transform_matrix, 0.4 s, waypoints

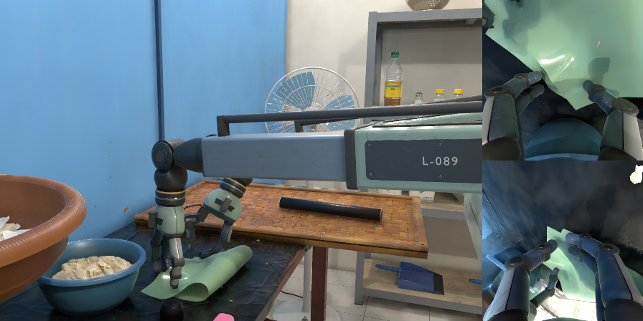R 700 -79 23, 33 47 -82, -80 -32 -50, 14, tips 0 -17 145, 12 12 145, -12 16 146. L 712 39 16, 4 4 -100, -74 67 -1, 61, tips 0 40 145, 12 -39 146, -12 -37 146. Camera 256 807 415, 35 -92 -18, -93 -36 0
right matrix: 0.497 -0.804 0.325 0.700 -0.825 -0.321 0.465 -0.079 -0.270 -0.500 -0.823 0.023; gripper: 0.014; thumb: 0.000 -0.017 0.145; index: 0.012 0.012 0.145; middle: -0.012 0.016 0.146
left matrix: -0.671 -0.740 0.042 0.712 -0.739 0.673 0.037 0.039 -0.056 -0.006 -0.998 0.016; gripper: 0.061; thumb: 0.000 0.040 0.145; index: 0.012 -0.039 0.146; middle: -0.012 -0.037 0.146

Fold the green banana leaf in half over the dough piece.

right matrix: 0.497 -0.805 0.325 0.701 -0.825 -0.322 0.465 -0.082 -0.270 -0.499 -0.823 0.020; gripper: 0.016; index: 0.012 0.019 0.148
left matrix: -0.672 -0.739 0.039 0.713 -0.738 0.673 0.039 0.039 -0.055 -0.003 -0.998 0.011; gripper: 0.036; thumb: 0.000 0.027 0.144; index: 0.012 -0.024 0.145; middle: -0.012 -0.027 0.145
